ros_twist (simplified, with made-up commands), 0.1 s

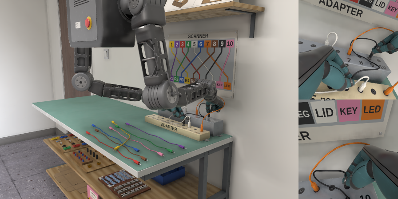R 541 -147 118, 20 55 -81, 94 -34 0, 0, tips 16 39 124, 16 55 126, 7 44 71, -10 40 63. L 437 -55 77, 20 -74 -64, -96 -26 0, 0, tips 16 -37 125, 16 -52 126, 7 -44 70, -10 -41 62. Base. Camera -510 -971 444, 60 77 -20, 79 -61 0

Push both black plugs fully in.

right_twist: {linear: {x: 0.002, y: -0.001, z: -0.021}, angular: {x: 0.00, y: 0.00, z: 0.00}}
right_gripper: {position: 0.001}
right_thumb: {thumb_x: 0.000, thumb_y: 0.000, thumb_z: 0.000}
right_index: {index_x: 0.000, index_y: 0.000, index_z: 0.000}
right_middle: {middle_x: 0.000, middle_y: 0.000, middle_z: 0.000}
right_ring: {ring_x: 0.000, ring_y: 0.000, ring_z: 0.000}
left_twist: {linear: {x: -0.011, y: 0.009, z: -0.017}, angular: {x: 0.00, y: 0.00, z: 0.00}}
left_gripper: {position: 0.000}
left_thumb: {thumb_x: 0.000, thumb_y: 0.000, thumb_z: 0.000}
left_index: {index_x: 0.000, index_y: 0.000, index_z: 0.000}
left_middle: {middle_x: 0.000, middle_y: 0.000, middle_z: -0.016}
left_ring: {ring_x: 0.000, ring_y: 0.000, ring_z: -0.018}
cmd_vel: {linear: {x: 0.000, y: 0.000}, angular: {z: 0.00}}
